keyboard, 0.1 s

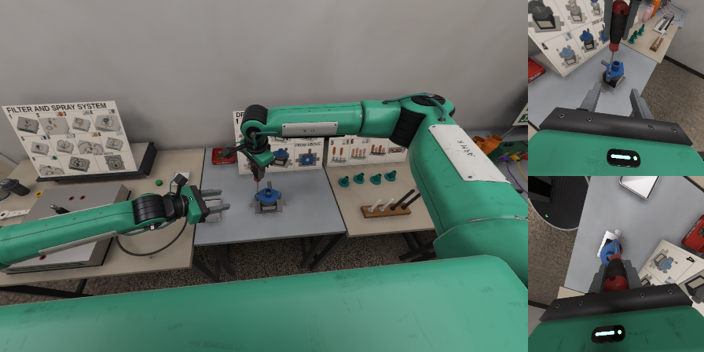R -23 521 412, -1 100 1, -65 -1 76, 33. L -139 551 319, 74 50 45, 53 -2 -85, 55. Base. Head -5 53. Camera 1622, 0 80 60, 100 0 0

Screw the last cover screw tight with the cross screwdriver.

R> a1 w1 q12 x33
